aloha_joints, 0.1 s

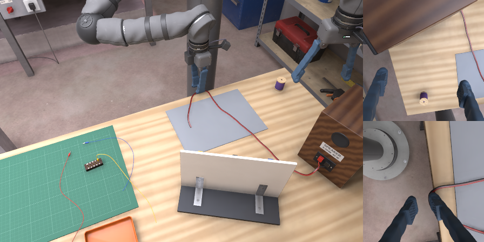R joints 55 28 -81 120 98 -120 18, 373 -51 11, 5 2 -100, 94 34 5, 22. L joints 80 48 -71 99 130 -127 94, 541 269 193, 0 0 -100, 0 -100 0, 124. Camera 1111 -128 710, -64 1 -77, 4 100 -2
[1.390, 0.845, -1.248, 1.729, 2.267, -2.215, 1.642, 1.00, 0.968, 0.486, -1.408, 2.103, 1.709, -2.094, 0.317, 0.18]

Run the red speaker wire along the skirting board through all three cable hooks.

[1.390, 0.844, -1.248, 1.727, 2.266, -2.216, 1.642, 1.00, 0.871, 0.537, -1.407, 2.230, 1.395, -2.043, 0.313, 0.18]
